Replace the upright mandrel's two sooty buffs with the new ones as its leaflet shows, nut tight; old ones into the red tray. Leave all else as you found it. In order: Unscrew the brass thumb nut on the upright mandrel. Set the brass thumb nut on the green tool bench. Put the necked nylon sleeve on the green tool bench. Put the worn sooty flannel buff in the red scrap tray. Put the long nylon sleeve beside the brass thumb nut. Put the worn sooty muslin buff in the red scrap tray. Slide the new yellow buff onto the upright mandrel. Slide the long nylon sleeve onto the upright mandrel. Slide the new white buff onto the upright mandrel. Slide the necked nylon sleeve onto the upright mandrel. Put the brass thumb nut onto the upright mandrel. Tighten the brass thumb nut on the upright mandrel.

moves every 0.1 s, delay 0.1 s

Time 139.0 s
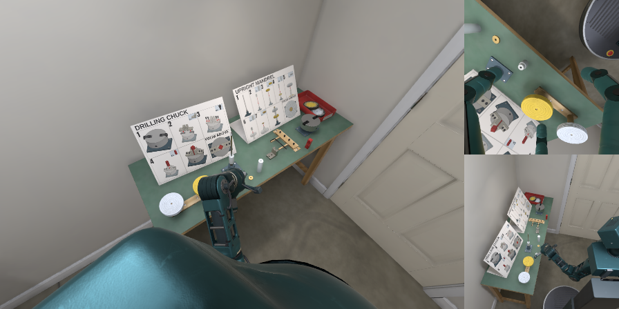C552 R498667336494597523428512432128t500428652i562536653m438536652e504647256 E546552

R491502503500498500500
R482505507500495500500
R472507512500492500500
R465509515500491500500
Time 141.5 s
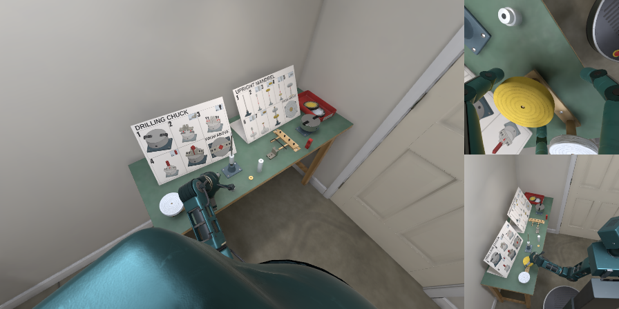C552 R474688345489597522443512419116t500435652i558534652m443533652e500646261 E546552

Rt500504501i492495501m509495501
Rt500512501i484491501m518490501
Rt500517500i480488499m522487499
Rm520488499
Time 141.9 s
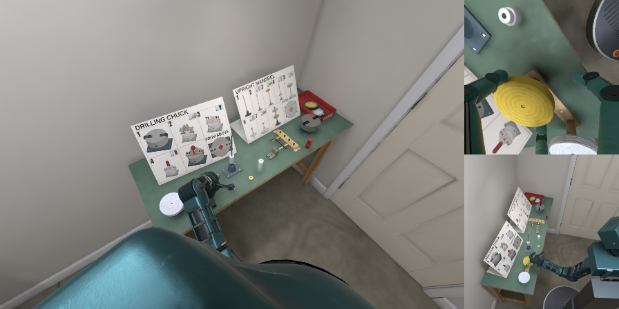C552 R474688346489597522443512419101t500437653i545526654m447531653e500646261 E546552

Rt500524498i486492497m526485497
Rt500518499i498499499m520488498
Rt500514499i505503500m515491499
R500499499t500509500i512507502m511493500
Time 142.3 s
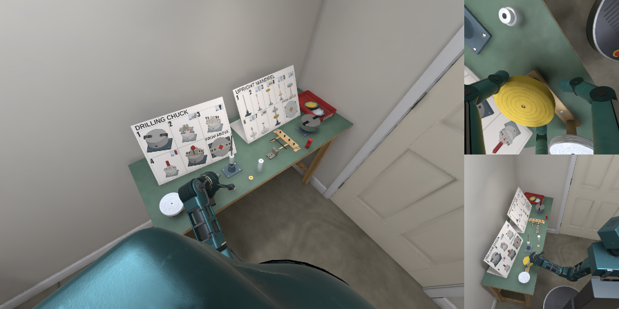C552 R474688346489597522443512419091t500438653i532519651m446531653e499646260 E546552

R500494499t500507500i512507501m510494500
R500486500t500506500i509505500m509495500
R500473501t500505500i506504500m508495500
R501463502501501500500i504503500m507496500
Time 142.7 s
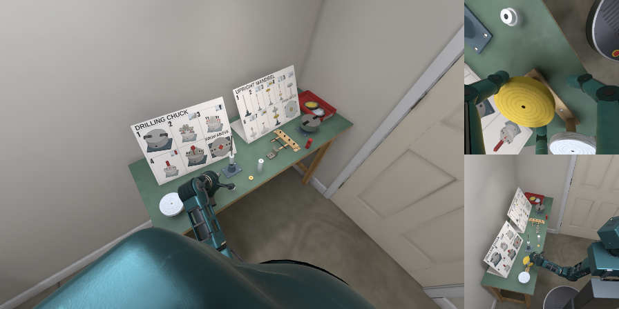C552 R474684345489597522443512419102t500438652i545526653m445532653e499645261 E546552

R501455506501503500500t500505500i503502500m506496500
R501452511500504500500
R502450516499505500500t500504500i502501500m506497500
R504451519499505500500t500506500i499499500m509495500
